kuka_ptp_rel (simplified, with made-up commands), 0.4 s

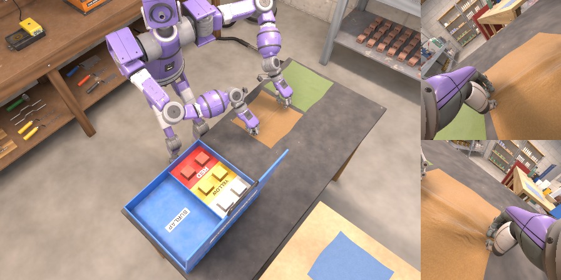R joints 84 -6 -87 80 22 -79 75, 473 191 12, 0 0 -100, 97 23 0, 8, tips 16 37 120, 22 58 122, 6 62 122, -10 41 63. L joints 111 89 -121 113 28 -36 75, 426 420 14, 3 0 -100, -97 -22 -3, 17, tips 15 -37 123, 23 -74 125, 6 -63 125, -10 -40 65. Torso joints 423. Base. Camera 1169 -398 1300, -49 25 -83, 53 85 -6

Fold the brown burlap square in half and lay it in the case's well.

R: PTP_REL {A1 0.11, A2 -0.08, A3 0.08, A4 0.25, A5 0.04, A6 -0.32, A7 0.07}
R: GRIP(0.0)
R: SET_thumb({thumb_x -0.6, thumb_y 4.5, thumb_z -0.8})
R: SET_index({index_x 0.3, index_y -6.3, index_z -0.8})
R: SET_middle({middle_x 0.0, middle_y -6.1, middle_z -0.7})
R: SET_ring({ring_x 0.0, ring_y 0.0, ring_z -2.3})
L: PTP_REL {A1 0.22, A2 0.36, A3 0.29, A4 0.43, A5 -0.18, A6 -0.16, A7 -0.05}
L: GRIP(0.0)
L: SET_thumb({thumb_x 2.7, thumb_y -21.9, thumb_z -8.5})
L: SET_index({index_x -1.7, index_y 14.6, index_z -2.1})
L: SET_middle({middle_x -0.4, middle_y 9.1, middle_z -4.8})
L: SET_ring({ring_x 0.0, ring_y 0.1, ring_z -2.3})
